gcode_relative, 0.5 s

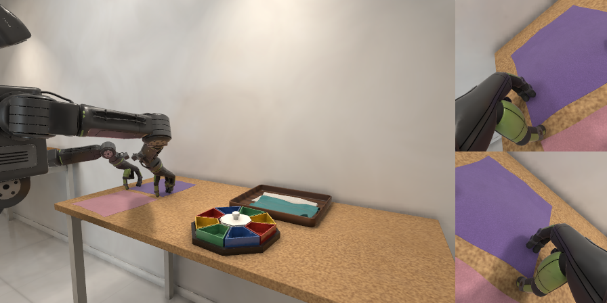R 608 -69 15, 1 5 -100, 100 1 1, 52, tips 15 13 124, 24 80 126, 6 80 125, -10 40 66, -21 39 60. L 609 141 15, 2 -5 -100, -100 2 -2, 52, tips 15 -13 124, 23 -80 125, 6 -80 125, -10 -40 66, -21 -39 60. Base. Camera -281 -955 386, 85 51 -14, 52 -86 1

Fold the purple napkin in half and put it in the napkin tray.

T1 G91 G1 X0.0 Y-0.2 Z-0.7 A0.0 B0.0 C0.0 S42.9
T1 M100 (thumb) 0.1 5.1 -0.1
T1 M100 (index) 0.1 -4.5 0.2
T1 M100 (middle) -0.2 -6.1 -0.3
T2 G91 G1 X0.0 Y0.0 Z-0.6 A-0.1 B0.6 C0.0 S32.7
T2 M100 (thumb) 0.0 -4.6 1.1
T2 M100 (index) 0.0 5.1 0.0
T2 M100 (middle) 0.0 5.5 -0.5
